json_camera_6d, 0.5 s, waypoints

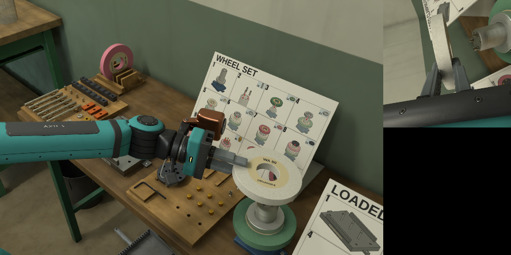R 106 86 826, 95 28 -11, -15 74 65, 20. Base. Camera 1644, 0 -78 -62
{"arm": {"position": [0.106, 0.086, 0.826], "rotation": [-0.265, 0.605, -0.751, -0.149, 0.744, 0.651], "gripper": 0.020}, "base": [0.000, 0.000, 0.000]}

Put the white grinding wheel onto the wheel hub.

{"arm": {"position": [0.122, 0.127, 0.854], "rotation": [-0.337, 0.587, -0.736, 0.003, 0.782, 0.623], "gripper": 0.000}, "base": [0.000, 0.000, 0.000]}
